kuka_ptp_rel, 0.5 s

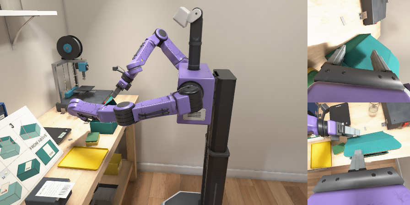R joints 140 18 56 116 69 68 77, 500 -26 227, 62 1 -78, 1 -100 0, 0. L joints 80 19 92 51 119 73 -31, 638 -5 108, -3 -83 -56, -39 -51 77, 77. Torso joints 784. Base. Camera 121 1158 670, 11 -92 -37, -99 -12 -1

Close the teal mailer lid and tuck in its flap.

R: PTP_REL {A1 -4.87, A2 -2.48, A3 -3.03, A4 0.96, A5 -7.51, A6 -2.36, A7 8.17}
L: PTP_REL {A1 -0.19, A2 1.47, A3 0.39, A4 2.72, A5 -0.41, A6 -1.22, A7 -2.26}
L: GRIP(76.5)
